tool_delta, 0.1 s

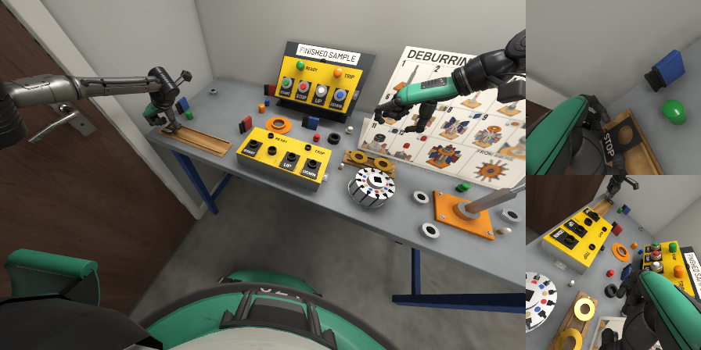R 344 321 373, -1 100 0, -87 -1 49, 32, tips 16 15 109, 16 79 109, 6 44 74, -10 41 65, -22 39 59. L -363 440 536, -1 100 0, 90 1 -43, 32, tips 16 -14 108, 16 -79 109, 6 -44 74, -10 -40 66, -21 -39 59. Base. Head 9 49. Camera 464, -1 82 57, 100 2 0

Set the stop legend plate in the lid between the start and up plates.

R500500500500500500501t500500500i500500500m500500500r500500500l500500500 L500501512500500500499t500501500i500500500m500500500r500500500l500500500 B500500500 E500500
